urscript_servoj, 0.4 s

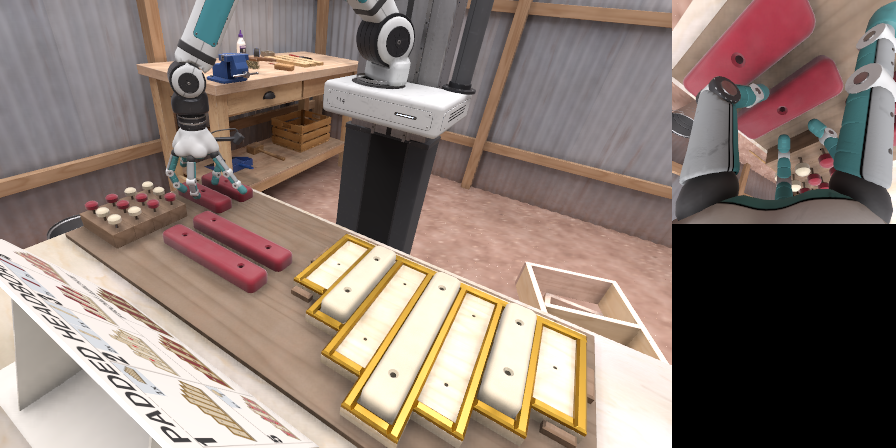R joints 32 41 112 0 28 -32, 469 -252 60, 0 0 -100, 100 1 0, 66, tips 0 -41 147, 109 -35 133, 24 34 147, -24 33 147, -112 -37 129. Torso joints 718. Base. Camera 961 424 474, -73 -41 -54, -54 84 9
servoj([0.5538, 0.7090, 1.9509, -0.0033, 0.4820, -0.5566])
rq_move(148)
set_thumb([0.000, -0.041, 0.147])
set_index([0.109, -0.035, 0.133])
set_middle([0.024, 0.034, 0.147])
set_ring([-0.024, 0.033, 0.147])
set_little([-0.112, -0.037, 0.129])
set_torso([0.718])
set_base([0.000, 0.000, 0.0000])

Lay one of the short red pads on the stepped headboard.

servoj([0.5529, 0.7513, 1.9406, -0.0035, 0.4481, -0.5554])
set_thumb([0.000, -0.042, 0.147])
set_index([0.113, -0.037, 0.128])
set_little([-0.113, -0.037, 0.129])
set_base([0.000, 0.000, -0.0001])
